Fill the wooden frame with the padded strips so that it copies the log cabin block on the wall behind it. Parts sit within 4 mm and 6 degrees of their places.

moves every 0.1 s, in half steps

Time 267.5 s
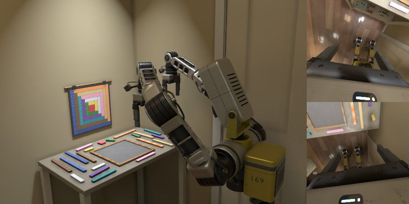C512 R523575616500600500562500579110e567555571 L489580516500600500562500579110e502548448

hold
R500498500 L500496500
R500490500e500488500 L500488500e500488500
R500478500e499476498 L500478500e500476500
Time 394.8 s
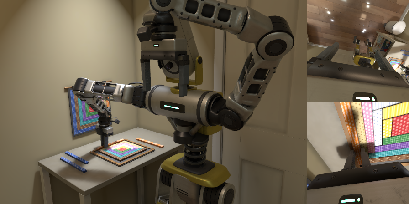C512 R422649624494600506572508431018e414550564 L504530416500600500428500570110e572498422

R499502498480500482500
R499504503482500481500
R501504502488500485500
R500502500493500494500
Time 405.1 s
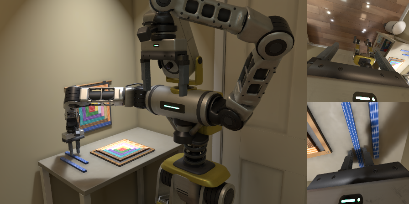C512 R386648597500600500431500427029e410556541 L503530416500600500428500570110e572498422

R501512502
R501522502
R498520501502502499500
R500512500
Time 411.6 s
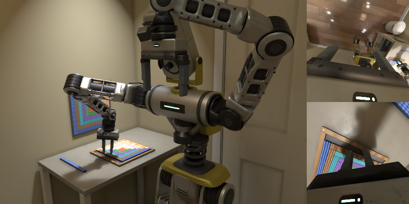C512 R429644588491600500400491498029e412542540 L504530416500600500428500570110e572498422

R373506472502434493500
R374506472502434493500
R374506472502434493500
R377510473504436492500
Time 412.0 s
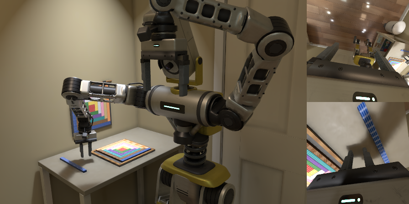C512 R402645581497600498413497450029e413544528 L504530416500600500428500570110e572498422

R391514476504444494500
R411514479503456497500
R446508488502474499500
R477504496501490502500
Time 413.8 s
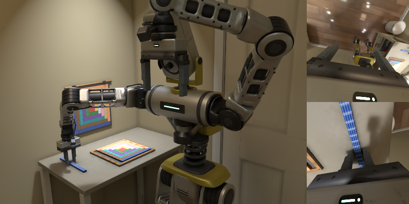C512 R385652578500600500431500428029e412555526 L503530416500600500428500570110e572498422

hold
hold
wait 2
R500478500e501478502
R505458502e503466497
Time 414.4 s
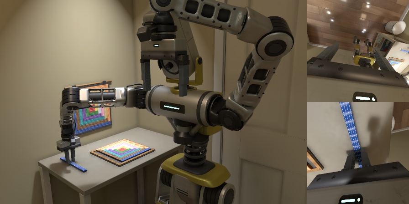C512 R385650578500600500431500428018e412553526 L503530416500600500428500570110e572498422

R528462511
R553476521
R581486534
R605492547e498470535
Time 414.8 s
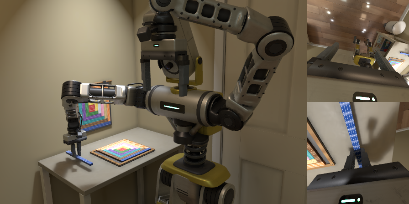C512 R396644583500600500431500428018e413547526 L503530416500600500428500570110e572498422

R616496549e496478546
R614500548e495490551
R601508542
R581512534
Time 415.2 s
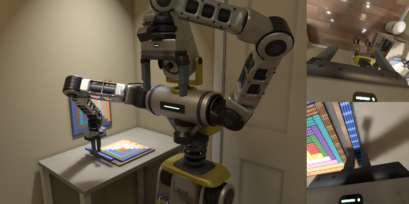C512 R417644592500600500430500428018e412544537 L504530416500600500428500570110e572498422

R548510521
R521506509
R505502502
hold
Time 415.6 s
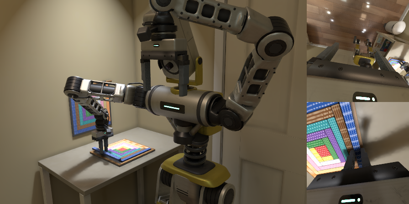C512 R427646596500600500431500428018e411545542 L503530416500600500428500570110e572498422

R500500500
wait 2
R500510500
R501518502
R505514507
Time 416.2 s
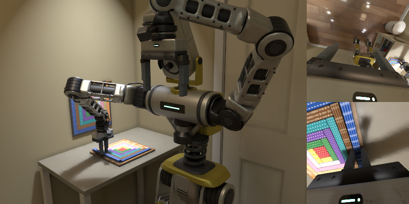C512 R427648596500600500431500428018e411546543 L503530416500600500428500570110e572498422

R509506507
R508502505501500502500
R503502501503500503500
R502502499
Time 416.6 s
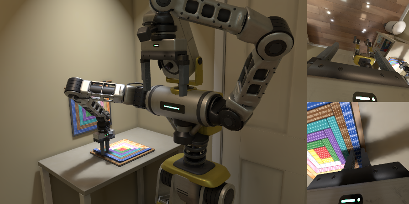C512 R428649597499600501431500428018e411547544 L503530416500600500428500570110e572498422

R503502497502500499500
R503502497508500488500
R501504497518500479500
R499504498518500479500
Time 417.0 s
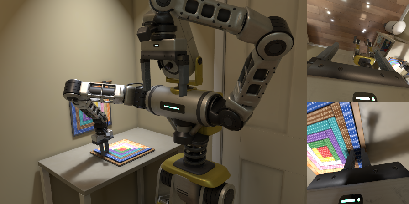C512 R428649596507599508431510428018e411548538 L503530416500600500428500570110e572498422

R500504500512500487500
R500502500506500493500
hold
hold
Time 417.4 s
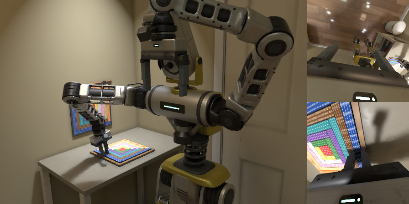C512 R428650596513598514432519429018e411550533 L503530416500600500428500570110e572498422

R500500500500500500510
R500500500500500500506
hold
hold
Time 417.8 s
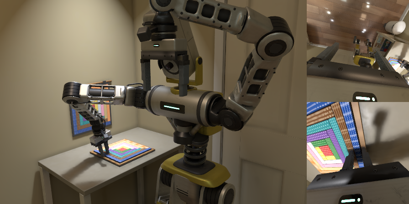C512 R428650596513598514432519429024e411550533 L503530416500600500428500570110e572498422

hold
hold
R500482500
R499464498498500501500
R502456489496500501500
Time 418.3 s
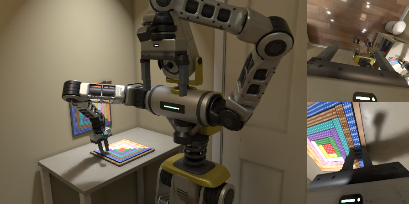C512 R428645596513598513432518429024e411548532 L503530416500600500428500570110e572498422

R504454477495500504540
R508442459492500507540
R510430445489500510534
R511426438489500510500e533428458
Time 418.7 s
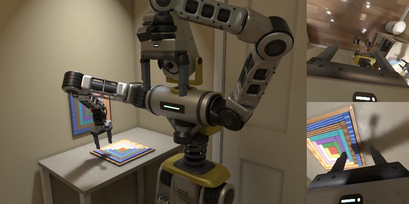C512 R429633588508599508431511428069e415537525 L503530416500600500428500570110e572498422

R511428438489500510500
R511440443490500508500
R510456452492500507500
R507476467495500504500
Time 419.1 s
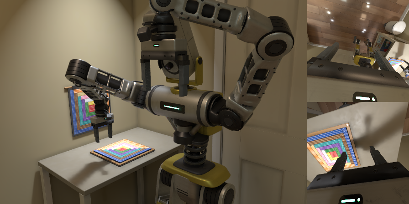C512 R432619575500600501431501428069e423525515 L504530416500600500428500570110e572498422

R503492486
R500498496
hold
R500500500
